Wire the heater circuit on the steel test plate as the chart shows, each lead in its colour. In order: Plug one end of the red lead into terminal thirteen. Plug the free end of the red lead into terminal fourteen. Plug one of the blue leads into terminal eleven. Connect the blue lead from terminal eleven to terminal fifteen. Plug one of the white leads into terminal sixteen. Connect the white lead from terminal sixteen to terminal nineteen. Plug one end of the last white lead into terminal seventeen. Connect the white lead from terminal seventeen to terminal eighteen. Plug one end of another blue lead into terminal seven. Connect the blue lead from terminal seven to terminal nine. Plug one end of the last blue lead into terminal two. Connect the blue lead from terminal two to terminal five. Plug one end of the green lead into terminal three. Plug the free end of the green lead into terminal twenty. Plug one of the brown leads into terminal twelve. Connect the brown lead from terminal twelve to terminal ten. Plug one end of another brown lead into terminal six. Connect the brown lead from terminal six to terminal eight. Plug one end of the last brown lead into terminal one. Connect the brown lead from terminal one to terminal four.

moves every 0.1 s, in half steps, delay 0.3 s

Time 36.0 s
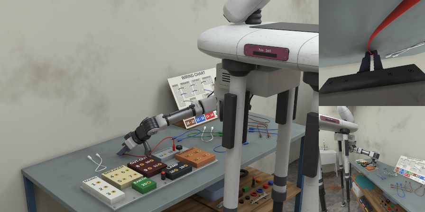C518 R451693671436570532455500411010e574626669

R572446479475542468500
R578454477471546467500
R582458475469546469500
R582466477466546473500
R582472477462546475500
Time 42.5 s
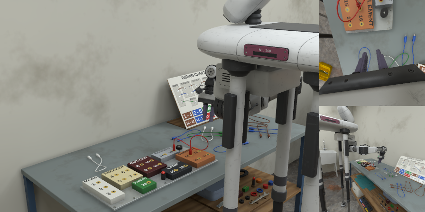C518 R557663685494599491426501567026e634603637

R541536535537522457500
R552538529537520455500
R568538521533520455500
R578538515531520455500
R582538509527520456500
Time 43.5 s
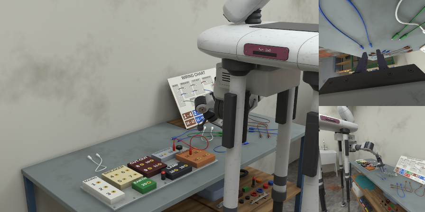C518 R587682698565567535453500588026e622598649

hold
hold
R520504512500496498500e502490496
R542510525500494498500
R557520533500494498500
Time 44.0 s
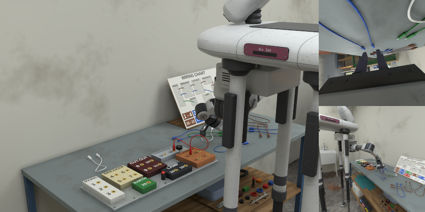C518 R589685698568564535455500589026e621600650

R557528533502492498500
R542536523
R518540510
R502534502
R500524500
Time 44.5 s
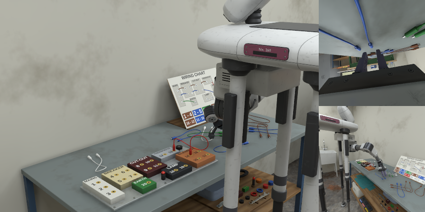C518 R601690705568563539450500587026e625600647

R498512498
R500508500
hold
hold
R500506500498500502474
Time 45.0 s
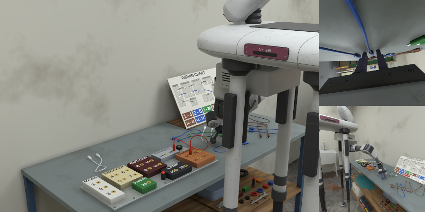C518 R601695706568562540450500587026e624604648

R500504500
hold
hold
hold
hold
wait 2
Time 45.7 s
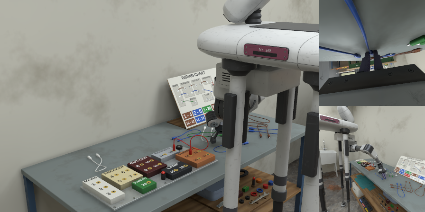C518 R601695706567563539450500587010e624603648

R500484500
R500460500
R502428500
R496410496500502502500e508434478
R472420478494512514500e506444480
R445442457486522526500e502468488
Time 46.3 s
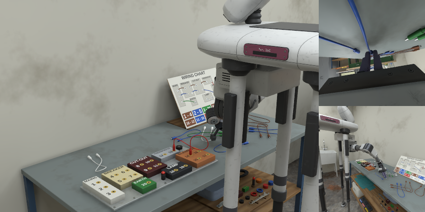C518 R601687706567563539450500587010e626598646

R427466443483530534500
R421482439485532538500
R425492441487532536500
R433496447489528534500e510522496
R449500459492522526500e506518498
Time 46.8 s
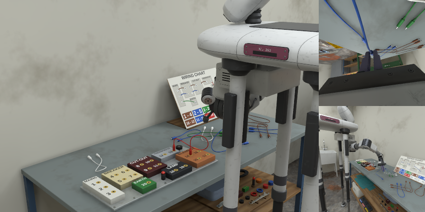C518 R587673695556580520467499595010e627591642

R464502471496514520500e508512494
R482502486498508510500e506508496
R494500496
hold
hold
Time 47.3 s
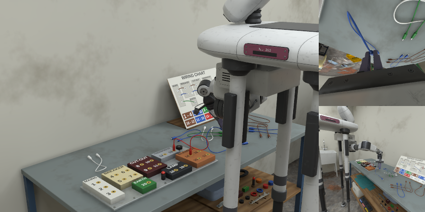C518 R576673685541591507484500599010e629595641

hold
hold
hold
hold
hold
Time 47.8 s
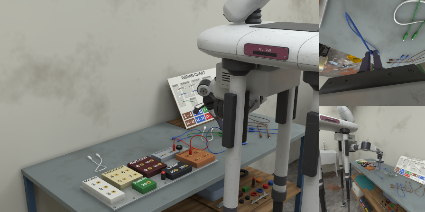C518 R575673685541591507484500599010e629595641

B500496500
B499491500
B499484500
B498479500
B498473500
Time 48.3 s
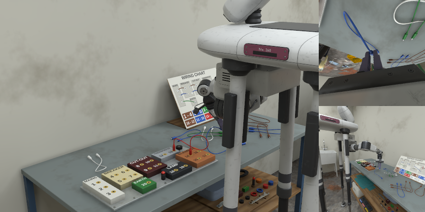C518 R576673686541591507484500599010e630595642

B498469500
B498465500
B498462500
B497459500
B497457500
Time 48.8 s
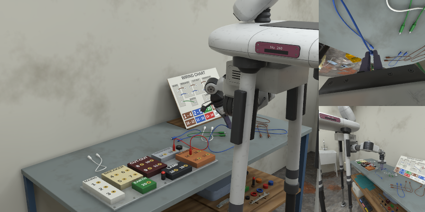C518 R588673695541591507484500599010e642595651

B497457501
B497457501
B497459500
B498461500
B498464500
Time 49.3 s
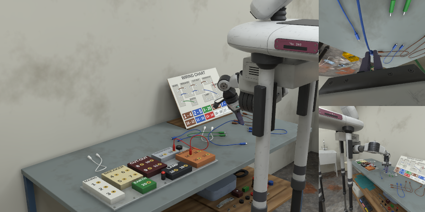C518 R605673709541591507484500599010e659595665

B498467500
B498472500
B498477500
B499483500
B499488500
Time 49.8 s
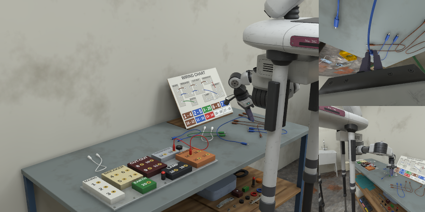C518 R620673721541591507484500599010e674595677

hold
hold
hold
hold
hold
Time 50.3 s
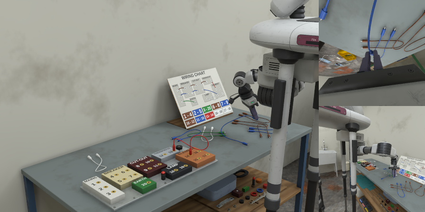C518 R624673724541591507484500599010e678595680

R476500494500502502500
R448500487500504504500
R416502481498504506500
R394502474498506510500e441516553
R376500470498508510500
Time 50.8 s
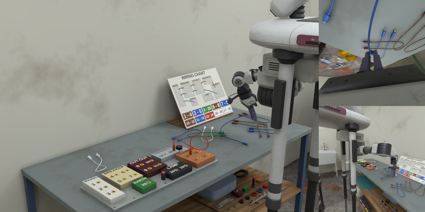C518 R619673722540591506486500599010e675596683

R367498468498510512500
R363498468498510512500e411524558
R363498468500508512500e407520552
R363498468500508514500e401520546
R365496468500510514500e401518538
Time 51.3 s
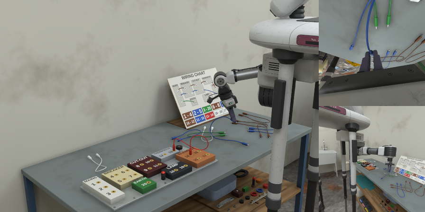C518 R587673715532595502493500600010e656602698

R364494470500510514500e397514532
R364494470500510512500e396514526
R362492470500510514500e392512520
R362492470500510514500e392512510
R364490472500510514500e394510504
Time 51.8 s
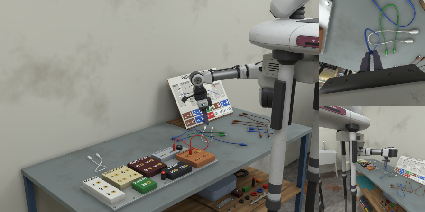C518 R551671706521598500501500600010e629606708

R364490472500510514500e390508496
R364484472502510514500
R364486472504510514500
R364482474504512514500e392502476
R364482476502512514500e395494468
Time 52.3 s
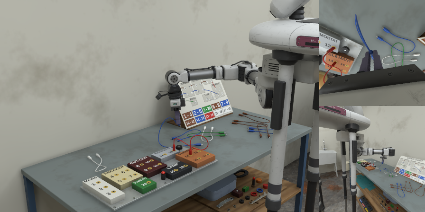C518 R515669698510600498511500599010e600608708

R364480476504512516500e401490462
R366480478504512516500e397494454
R364474478504512516500e401494446
R366474478506512516500e397496436
R366472476508512516500e399488424
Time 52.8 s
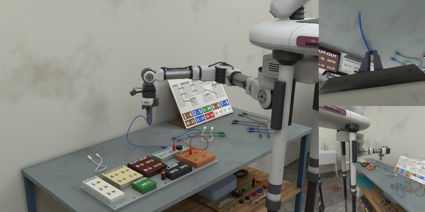C518 R479663691497600500522501598010e571607699

R368472474508514518500e403488416
R371470466508516520500e408488406
R379474452510518524500e424490411
R409482428514522528500e459494449
R447486413515526530500e494486492
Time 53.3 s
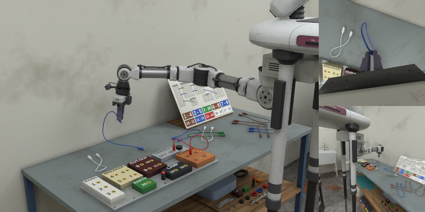C518 R444655683483598505533501594010e545605678

R501498412514522526500
R547508419512516520500
R581518425508514516500
R599522428506512512500e551484553
R609526432506512510500e545484543
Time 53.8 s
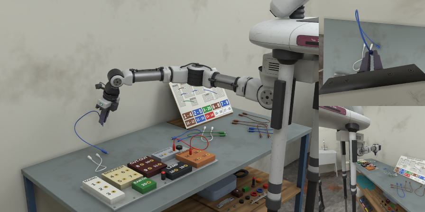C518 R436654661463590522550500586010e544602677

R613530436506510508500e539488535
R615532438506510508500e530500527
R615534438508510508500e520502518
R615536438508510508500e508504508
R613542440506510506500e498510500
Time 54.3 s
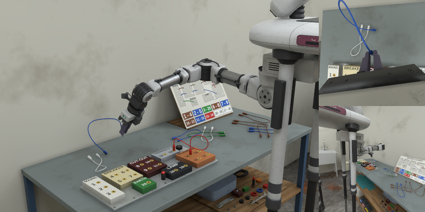C518 R464661643456585531558501581010e555599687

R605546444506510506500e486520492
R597552448506508506500e474528480
R575552459506506504500
R546548475504504502500
R522534488
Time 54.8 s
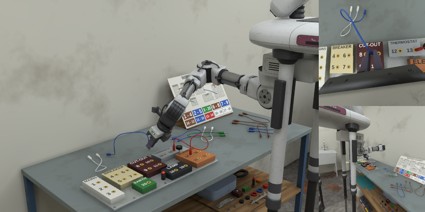C518 R492673628453579539564501576010e553603686

hold
hold
R498500500
hold
hold
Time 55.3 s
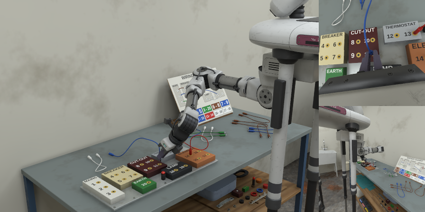C518 R499679625453578541566500575010e551608684

R498500500
hold
hold
hold
hold
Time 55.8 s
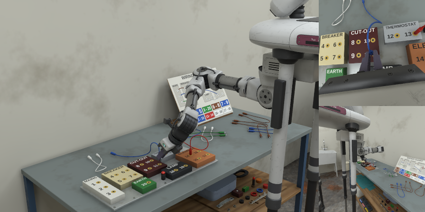C518 R498680625453578541566500575010e550608684

hold
hold
hold
hold
R500510504
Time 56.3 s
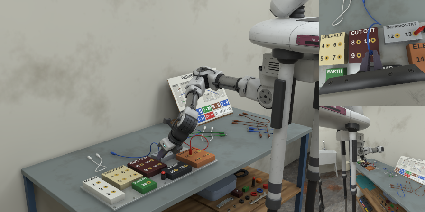C518 R498680625453578541566500575010e550608684

R502518506502500500500
R502520506
R500516502e496500496
R500516500
R500520500498500498500
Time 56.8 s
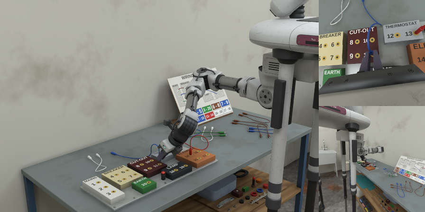C518 R499683626453578542566500575010e550610684

R500526500
R500532502496500496500
R498532502
hold
R500518500498500496500
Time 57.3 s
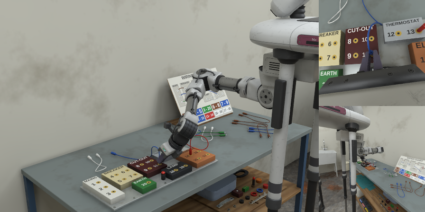C518 R499686626452577542566500575010e550611684

R500512500
R500506500498500496500
R500500500
R500498500500500498500
hold
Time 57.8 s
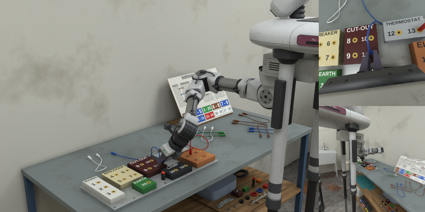C518 R499686626452577542566500575010e550612684

hold
R500500500500500500516
R500502500
hold
hold
hold
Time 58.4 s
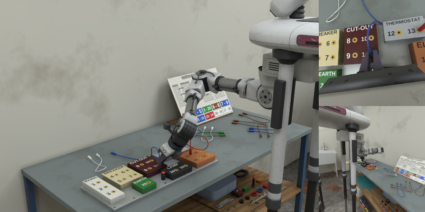C518 R499686626453578542566499575010e550612684

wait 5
R502500500
hold
hold
hold
R512480490e496486498
R522460480500498500500
R522438472496490498500
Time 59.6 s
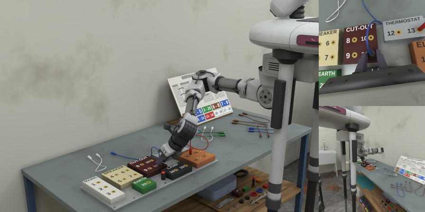C518 R499686626453578542566499575026e550612684

R514430474494480494500e518456512
R486438494492464488500e543448535
R458458511488450482500e567460551
R438470523488442478500e567472547
R436478525490440476500e551484533
